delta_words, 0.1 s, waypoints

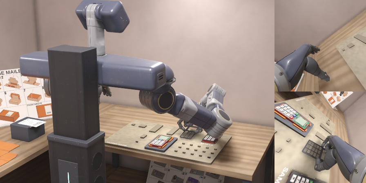R 238 736 1851, -2 100 0, -88 -2 48, 31, tips 16 15 110, 16 78 109, 6 43 65, -10 41 58, -21 41 53. L -175 598 1946, 11 97 23, -43 26 -86, 96, tips 15 12 123, 21 -106 124, 4 -106 125, -13 -107 122, -28 -104 102. Base. Camera 760, 0 28 96, 100 2 0

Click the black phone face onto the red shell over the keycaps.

R left 17 up 24 near 13 tipaway 0 close 15t499504499i500498500m500501499r499501499l501499501 L near 1 B501499500
